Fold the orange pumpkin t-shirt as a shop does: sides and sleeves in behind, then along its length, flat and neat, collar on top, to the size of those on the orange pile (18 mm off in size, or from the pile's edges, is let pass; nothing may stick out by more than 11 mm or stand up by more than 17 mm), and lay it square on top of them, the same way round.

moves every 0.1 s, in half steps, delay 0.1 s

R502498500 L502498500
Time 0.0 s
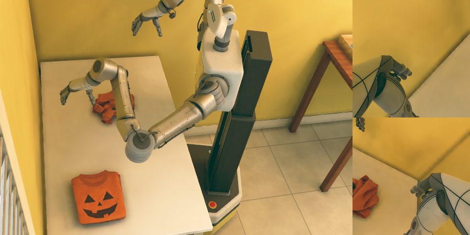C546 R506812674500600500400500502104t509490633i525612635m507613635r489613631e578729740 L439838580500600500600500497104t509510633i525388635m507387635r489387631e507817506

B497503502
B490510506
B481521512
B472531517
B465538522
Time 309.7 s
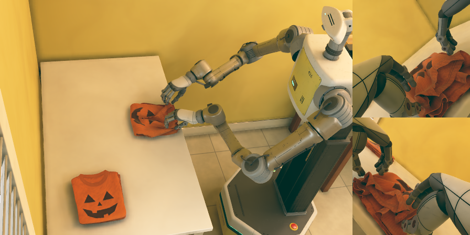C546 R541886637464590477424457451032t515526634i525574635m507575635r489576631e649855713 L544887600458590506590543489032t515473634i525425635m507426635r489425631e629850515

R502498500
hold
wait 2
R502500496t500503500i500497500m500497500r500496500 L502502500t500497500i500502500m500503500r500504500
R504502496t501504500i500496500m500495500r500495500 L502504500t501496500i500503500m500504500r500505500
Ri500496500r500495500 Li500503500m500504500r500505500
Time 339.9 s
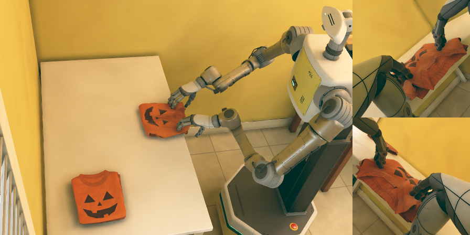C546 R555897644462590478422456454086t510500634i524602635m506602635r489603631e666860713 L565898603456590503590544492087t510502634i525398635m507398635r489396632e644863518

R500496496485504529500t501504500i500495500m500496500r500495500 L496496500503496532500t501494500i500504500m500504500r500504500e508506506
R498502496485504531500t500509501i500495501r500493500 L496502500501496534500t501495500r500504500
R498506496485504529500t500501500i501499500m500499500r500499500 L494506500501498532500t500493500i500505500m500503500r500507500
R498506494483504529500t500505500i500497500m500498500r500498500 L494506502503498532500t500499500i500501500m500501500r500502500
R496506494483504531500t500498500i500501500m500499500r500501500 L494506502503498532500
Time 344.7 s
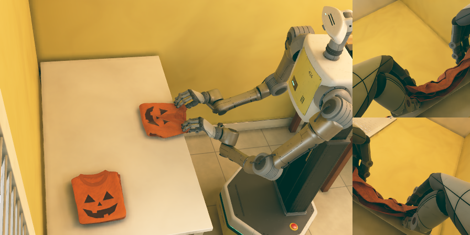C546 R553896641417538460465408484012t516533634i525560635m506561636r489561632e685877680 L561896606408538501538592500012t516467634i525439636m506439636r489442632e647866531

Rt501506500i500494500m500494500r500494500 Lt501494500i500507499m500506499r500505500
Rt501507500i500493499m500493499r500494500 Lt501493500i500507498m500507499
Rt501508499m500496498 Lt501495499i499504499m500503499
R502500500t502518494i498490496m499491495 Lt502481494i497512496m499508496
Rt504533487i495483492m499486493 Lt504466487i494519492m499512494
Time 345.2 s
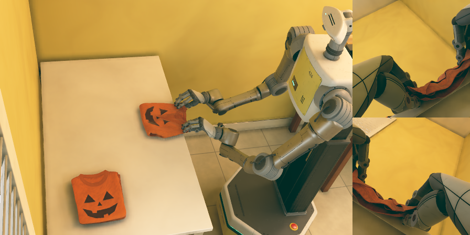C546 R554896641417538460466407484006t516534636i526555636m507558638r489552632e685877680 L561896606408538501538592500007t516465636i526444636m507442637r489448632e647866531

Rt506543479i493477488m499483491 Lt506458480i493525488m499516492
Rt506542480i493478489m499483492 Lt505459480
Rt506542480 Lt505459480i490522489
Rt505541480 L502500500t505459480
Rt505541480 Lt505459480i492524488m495517492
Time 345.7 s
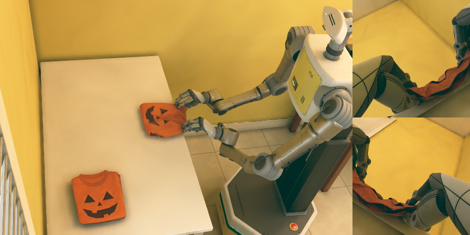C546 R554896641416538460466407484003t516537635i526555636m501557637r489550631e684877680 L561896606407538501538593500002t516462635i526446636m510442637r489448632e647866531

Rt505540480 Lt506459480
Rt505540480 L502500498t506459480
Rt505540480 Lt506459480
Rt505540480 Lt506459480m495518491
Rt505540480 Lt506459480
Rt505540480 Lt506459480
Rt505540480 Lt506459480
Rt505540480 Lt506459480
Rt505540480 Lt506459480
Rt505540480 Lt506459480
Rt505540480 Lt506459480
Rt505540480 Lt506459480
Rt505540480 Lt506458480
Rt505540480 Lt506458480
Rt505540480 Lt506458479
Rt505540480 Lt506458479
R502500500t505540480 L502498500t506458479
R500488500502500496500t505540480 L500486498500500498500t506458479e492494492
R496472498504500494500t505540480 L496470498500500494500t506458479e487492482
R492452496506500492500t505540480 L492450496500500490500t506458479e487490472
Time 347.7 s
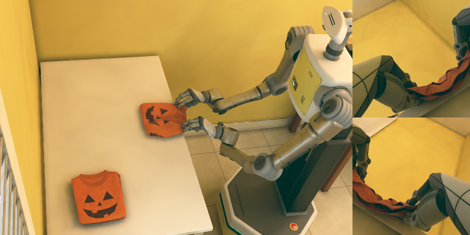C546 R553894641417539460464408483002t516538635i526555636m501556637r489549631e685877680 L561894606408539501539592500002t516462635i526446636m510442638r489448632e646866530

R488438496506500490500t505540480 L488436494500500488500t506458479
R486430495506500488500t505540480 L486432495500500488500t506458479
R482432493506500488500t505540480 L482434495500500488500t506458479
R478434493506500490500t505540480 L478434495500500490500t506458479
R474434493506500490500t505540480 L474436493500500490500t506458479e477482487
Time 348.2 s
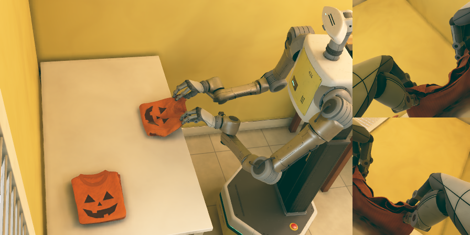C546 R549879640422550462455413478002t516537635i526555636m501556637r489549631e683876685 L557879605413549501549587499002t516462635i526446636m510442638r489448632e643863524

R472436491506500490500t505540480 L472436491500500490500t506458479e474478489
R470438491506500490500t505540480 L470438491500500490500t506458479e474478493
R468438491506500490500t505541480 L466438491500500490500t506458479e472478495
R466438489504500490500t505541480 L466440491502500488500t506458479e470478497
R464440489504500492500t505541480 L464440489500500490500t506458479e470476499
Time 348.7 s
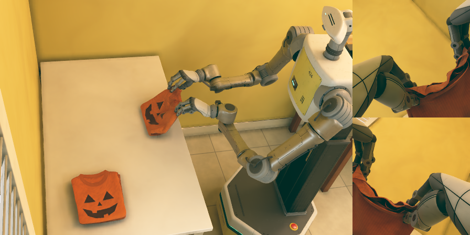C546 R540863638427559465447419474002t516537635i526555636m502556637r489549631e671873692 L548863603419558500558581499002t516462635i526446636m510442638r489448632e637858521

R464444489506500492500t505541480 L464444489500500490500t506458479e468474501
R462444489506500492500t505541480 L462444489500498490500t506458479e466470501
R460446490504502492500t505541480 L460446490500500492500t506458479
R458446488504502492500t505541480 L458446488500500492500t506458479
R455448486506500492500t505541480 L455448486502500492500t506458479
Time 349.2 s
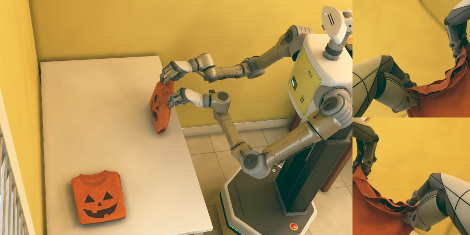C546 R530850636432566468440425472002t516537635i526555636m502556637r489549631e653867697 L537850601425566500566575499002t516462635i526446636m510442638r489448632e629851521

R456448488506500492500t505541480 L456448488502500490500t506458479
R458448490504500492500t505541480 L458448490500500492500t506458479e462460503
R458446490504500492500t505541480 L460446490500500492500t506458479e462456503
R460444490504500494500t505541480 L461446487500500494500t506458479e466458505
R466446489502500496500t505541480 L464448489500500494500t506458479e470462505
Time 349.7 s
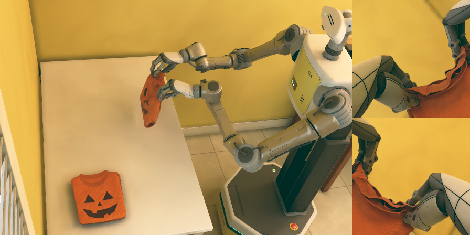C546 R517837633437572470435431469002t516537635i526555636m502555637r489549631e634857699 L525837598431572500572569499002t516462635i526446636m510442638r489448632e620842521

R472454489502500496500t505541480 L470454489t506458479e474466505
R478464493502500496500t505541480 L478464493500500498500t506458479
R484472495502500498500t505541480 L486472495500500498500t506458479
Rt505541480 L494486496t506458479
R500492498t505541480 Lt506458479
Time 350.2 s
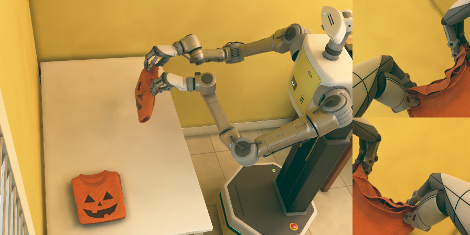C546 R510828631440575471433433468002t516537635i526555636m502555637r489548631e622848699 L518828596433574500574567499002t516462635i526446636m510442638r489448632e614834522

Rt505541480 Lt506458479
Rt505541480 Lt506458479
Rt505541480 Lt506458479
Rt505541480 Lt506458479
Rt505541480 Lt506458479
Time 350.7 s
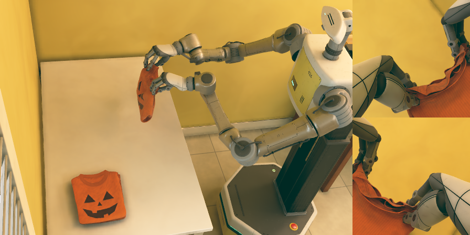C546 R510828631440575471433433468002t516537635i526555636m502555637r489548631e621847699 L518828596433574500574567499002t516462635i526446636m510442638r489448632e614833522

Rt505541480 Lt506458479
Rt505541480 Lt506458479
Rt505541480 Lt506458479
Rt505541480 L502496498t506458479
Rt505541480 Lt506458479
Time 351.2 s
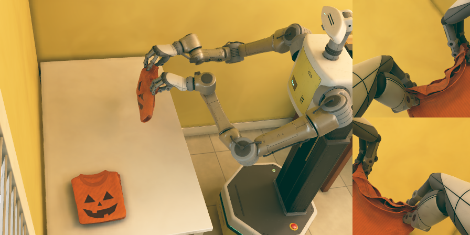C546 R510828631440574471433433468002t516537635i526555636m502555637r489548631e621848699 L518828596433574500574567499002t516462635i526446636m510442638r489448632e614833522

Rt505541480 Lt506458479
R504498496t505541480 Lt506458479
Rt505541480 Lt506458479
Rt505541480 Lt506458479
Rt505541480 Lt506458479
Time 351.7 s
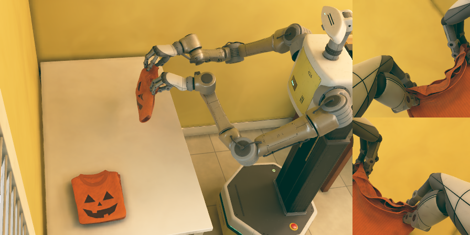C546 R510828631440574471433433468002t516537635i526555636m502555637r489548631e621848699 L518828596433574500574567499002t516462635i526446636m510442638r489448632e614833522

Rt505541480 Lt506458479
Rt505541480 Lt506458479
Rt505541480 Lt506458479
Rt505541480 Lt506458479
Rt505541480 Lt506458479
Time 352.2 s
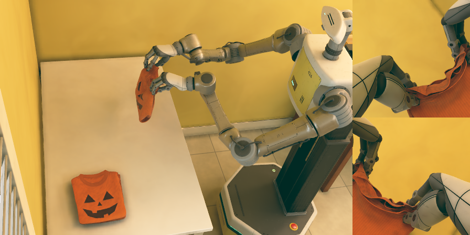C546 R510828631440574471433433468002t516537635i526555636m502555637r489548631e621848699 L518828596433574500574567499002t516462635i526446636m510442638r489448632e614833522

Rt505541480 Lt506458479
Rt505541480 Lt506458479
Rt505541480 Lt506458479
Rt505541480 Lt506458479
Rt505541480 Lt506458479
Rt505541480 Lt506458479
Rt505541480 Lt506458479
Rt505541480 Lt506458479
Rt505541480 Lt506458479
Rt505541480 Lt506458479
Rt505541480 Lt506458479
Rt505541480 Lt506458479
Rt505541480 Lt506458479
Rt505541480 Lt506458479
Rt505541480 Lt506458479
Rt505541480 Lt506458479
Rt505541480 Lt506458479
Rt505541480 Lt506458479
Rt505541480 Lt506458479
Rt505541480 Lt506458479
Rt505541480 Lt506458479
Rt505541480 Lt506458479
Rt505541480 Lt506458479
Rt505541480 Lt506458479
Rt505541480 Lt506458479
Rt505541480 Lt506458479
Rt505541480 Lt506458479
Rt505541480 Lt506458479
Rt505541480 Lt506458479
Rt505541480 Lt506458479
Rt505541480 Lt506458479
Rt505541480 Lt506458479
Rt505541480 Lt506458479
Rt505541480 Lt506458479
Rt505541480 Lt506458479
Rt505541480 Lt506458479
Rt505541480 Lt506458479
Rt505541480 Lt506458479
Rt505541480 Lt506458479
Rt505541480 Lt506458479
Rt505541480 Lt506458479
Rt505541480 Lt506458479
Rt505541480 Lt506458479
Rt505541480 Lt506458479
Rt505541480 Lt506458479
Rt505541480 Lt506458479
Rt505541480 Lt506458479
Rt505541480 Lt506458479
Rt505541480 Lt506458479
R506496498t505541480 L504496498t506458479
R508496498t505541480 L508496498t506458479 B502499500
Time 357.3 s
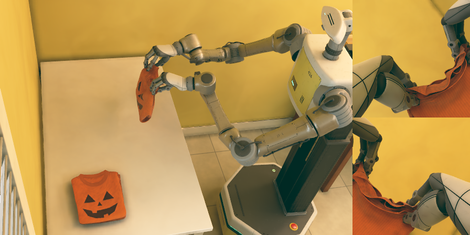C546 R510828631440574471433433468002t516537635i526555636m502555637r489548631e621848699 L518828596433574500574567499002t516462635i526447636m510442638r489448632e614833522

R510498498t505541480 L510498496t506458479 B503498501
R510498498t505541480 L510500496t506458479 B505497501
R514498497t505541480 L512498498t506458479 B505497502
R518496497t505541480 L516496497t506458479 B506496502
R520498495500502500500t505541480 L520498495t506458479 B507495502
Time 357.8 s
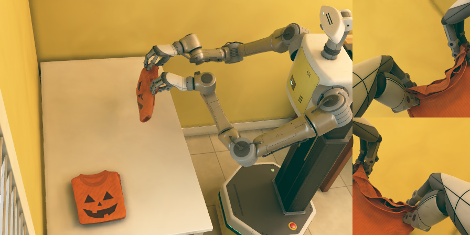C546 R511828631440574471433433468002t516537635i526555636m502555637r489548631e620848700 L518827596433574500574567499002t516462635i526447636m510443638r489448632e613834522

R522496495t505541480 L522498495500502500500t506458479 B508495502
R522498495t505541480 L520498495t506458479 B509495502
R524498495t505541480 L522498493t506458479 B510494502
R526498495t505541480 L526498495t506458479e504502490 B511493503
R528498497500502500500t505541480 L528498497t506458479 B511493503
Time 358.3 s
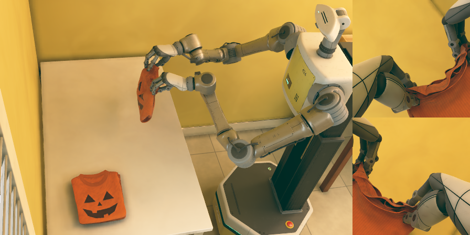C546 R511828631440574471433433468002t516537635i526555636m502555637r489548631e618851701 L518827596433574500574567499002t516462635i526447636m510443638r489448632e610836522

R530498495t505541480 L528498497500502498500t506458479 B512492503
R532498493t505541480 L530498493t506458479 B513492503
R534496493t505541480 L530498493500502500500t506458479 B513492504
R532500495502502498500t505541480 L530498493t506458479 B513492504
R534498493t505541480 L532498494t506458479 B514491504
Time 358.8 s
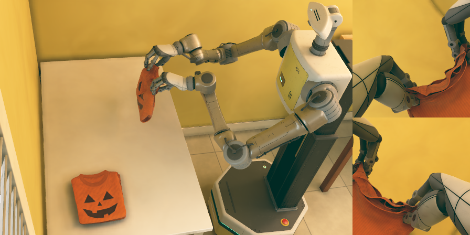C546 R511828631440574471433433468002t516537635i526555636m502555637r489548631e614854703 L518827596433574500574567499002t516462635i526447636m510443638r489448632e607838521

R536496494500502500500t505541480 L534498496500502500500t506458479 B515491504
R536498496t505541480 L534498496t506458479 B515491504
R536498496t505541480 L534498494t506458479e508504486 B515491503
R536498494500502500500t505541480 L534498492t506458479 B515490503
R536498494t505541480 L534498494500502500500t506458479 B515491504
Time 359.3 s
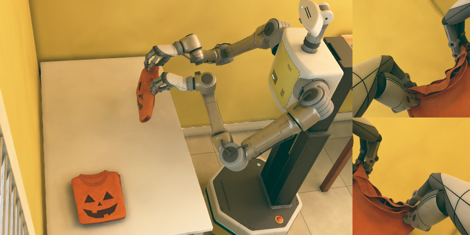C546 R511828631440575471433433468002t516537635i526555636m502555637r489548631e609857706 L518827596433574500574567499002t516462635i526447636m510443638r489448632e602841520

R536498494t505541480 L534498496t506458479 B514491504
R536496494502502500500t505541480 L534498494t506458479 B514491504
R536498494t505541480 L534498494500502500500t506458479 B514491504
R534498494t505541480 L532498494t506458479 B514491504
R532498492t505541480 L530498494t506458479 B514491503
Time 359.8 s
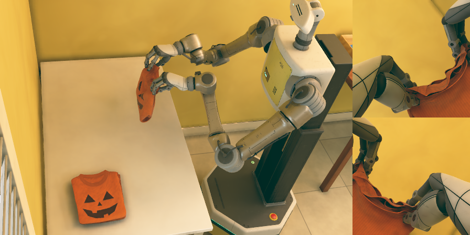C546 R511828631440575472433433468002t516537635i526555636m502555637r489548631e603860707 L519827596433574500574567499002t516462635i526447636m510443638r489448632e599843520

R532498495500502500500t505541480 L530498494500502500500t506458479e506502488 B514492503
R530498497t505541480 L530498495t506458479e506500486 B513492503
R530498495t505541480 L528498493t506458479 B512492504
R530496495t505541480 L528498497t506458479 B511493504
R528498497500502500500t505541480 L526498499498502498500t506458479 B511494503
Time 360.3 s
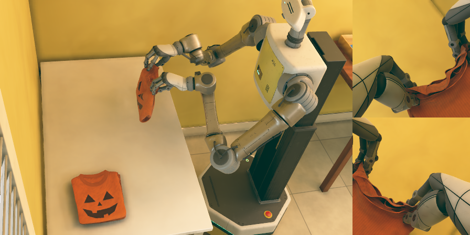C546 R511828631440575472433433468002t516537635i526555636m502555637r489548631e598863708 L518827596433574501574567500002t516462635i526447636m510443638r489448632e595845520

R524498495t505541480 L522498497t506458479 B510494502
R522500495t505541480 L520498495t506458479 B509494502
R520498497t505541480 L520500497t506458479 B508495502
R520496499t505541480e504500502 L520498497t506458479 B507495502
R518498497t505541480e502500502 L516498497t506458479 B507496502
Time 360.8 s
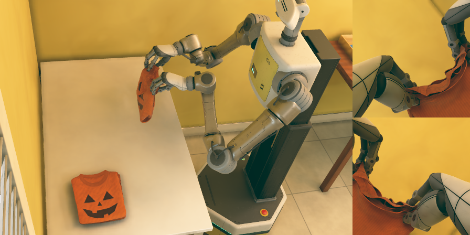C546 R511828631440575472433433468002t516537635i526555636m502555637r489548631e595865708 L518827596434575500575566499002t516462635i526447636m510443638r489448632e592846520

R514500497t505541480e502500500 L512498496500502502500t506458479 B506497502
R510498496t505541480e502502496 L510498496t506458479 B504497501
R510496496500502500500t505541480e500500496 L510498496t506458479 B503498501
R510496500t505541480e500500498 Lt506458479 B502499500
R506498500t505541480 L506498500t506458479
